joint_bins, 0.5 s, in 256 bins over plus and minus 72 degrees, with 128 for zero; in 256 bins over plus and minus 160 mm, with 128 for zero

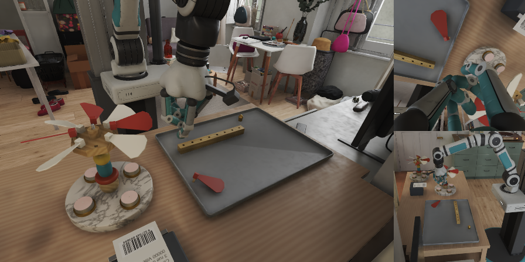R joints 4 25 85 -8 75 122, 615 -70 177, -10 -14 -99, -55 -82 17, 25, tips 0 29 98, 18 -6 146, 5 -15 115, -4 -17 113, -18 -6 146. Torso joints 580. Base. Camera 959 -258 431, -68 47 -56, 55 83 3

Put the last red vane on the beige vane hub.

118 142 132 118 112 171 50 128 128 128 128 128 128 128 128 128 128 128 128 128 128 128 128 128 128 128
